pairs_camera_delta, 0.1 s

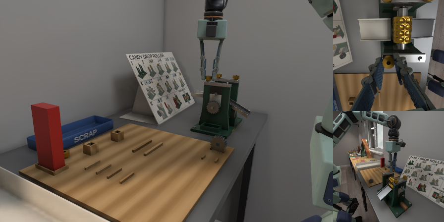R 153 -133 852, -3 96 29, 96 10 -24, 23. Base. Camera 312, 3 -96 -28

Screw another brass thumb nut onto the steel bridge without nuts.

position x=-1 y=+0 z=+0 rotation rx=-0.6 ry=+26.3 rz=+8.1 grip=-11 | base forward=+0 left=+0 turn_left=+0.0
